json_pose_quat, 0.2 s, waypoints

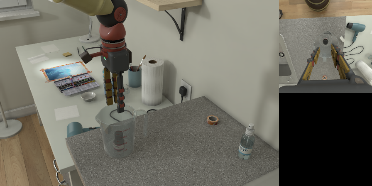R 728 129 192, 0 0 -100, 0 100 0, 42. Camera 462 -545 667, 39 76 -52, 89 -46 0
{"arm": {"position": [0.728, 0.129, 0.192], "rotation": [0.001, 0.000, 1.000, 0.000], "gripper": 0.042}}

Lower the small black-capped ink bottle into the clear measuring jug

{"arm": {"position": [0.729, 0.129, 0.232], "rotation": [-0.002, 0.000, 1.000, 0.000]}}
